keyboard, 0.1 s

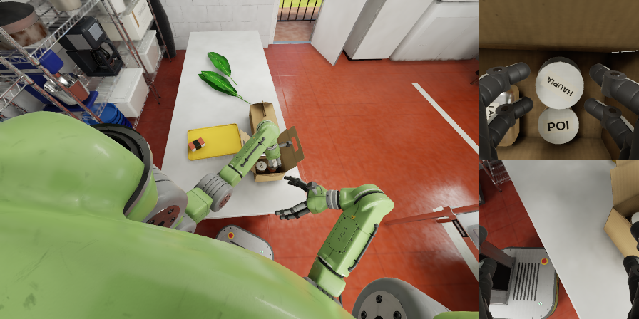R 172 599 173, -73 64 24, 36 7 93, 126, tips 18 -74 147, 18 74 147, -18 74 147, -18 -74 147. L 181 733 407, 29 96 2, 9 0 -100, 53, tips 19 35 147, 18 -35 147, -18 -34 146, -18 34 146. Base. Camera 828, 0 87 49, 100 0 0

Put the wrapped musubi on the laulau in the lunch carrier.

L> a9 r20 w3 i2 q1 l1 x1
